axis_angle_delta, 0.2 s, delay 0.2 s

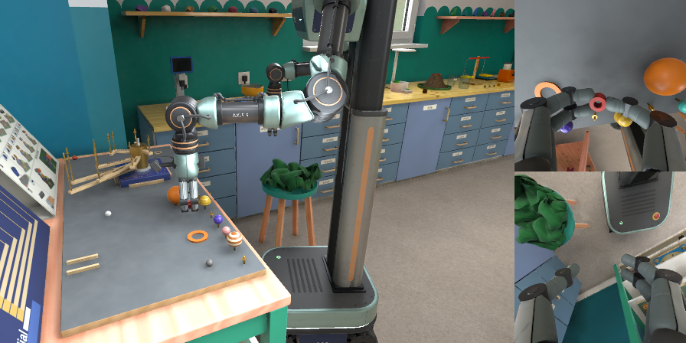R 175 -254 47, 0 -4 -100, 13 99 -3, 60, tips 0 -39 146, 12 38 146, -12 38 146. L 430 426 49, 0 0 -100, 16 -99 0, 13, tips 0 15 128, 12 -15 130, -12 -16 130. Base. Camera 291 1215 477, -3 -92 -39, -100 3 1

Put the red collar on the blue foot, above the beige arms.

right position: 0.0 0.0 0.0; rotation: 0.97 -0.24 -0.01 0.1; gripper: 6.0; thumb: 0.0 0.0 0.0; index: 0.0 0.1 0.0; middle: 0.0 0.1 0.0
left position: 3.9 -5.7 6.8; rotation: -0.02 -0.04 -1.00 3.0; gripper: 0.0; thumb: 0.0 -0.7 -0.3; index: 0.0 0.7 -0.3; middle: 0.0 0.8 -0.4
base: 0.0 0.0 0.0
